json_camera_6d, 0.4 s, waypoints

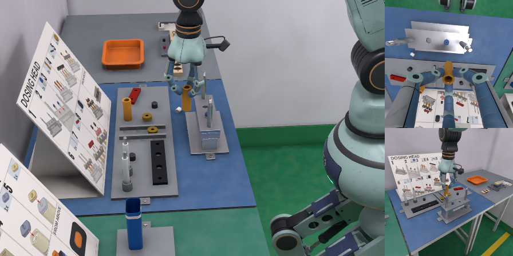R -14 -98 1301, -3 83 56, -35 52 -78, 19, tips 0 -18 146, 14 8 147, -15 9 146. Camera 811, 1 -83 -56
{"arm": {"position": [-0.014, -0.098, 1.301], "rotation": [0.936, 0.218, -0.278, -0.352, 0.517, -0.780], "gripper": 0.019, "thumb": [0.000, -0.018, 0.146], "index": [0.014, 0.008, 0.147], "middle": [-0.015, 0.009, 0.146]}}

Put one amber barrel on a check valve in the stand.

{"arm": {"position": [0.040, -0.100, 1.317], "rotation": [0.928, 0.222, -0.299, -0.372, 0.518, -0.770], "gripper": 0.004, "thumb": [0.000, -0.008, 0.142], "index": [0.000, 0.000, 0.139], "middle": [-0.002, 0.001, 0.139]}}
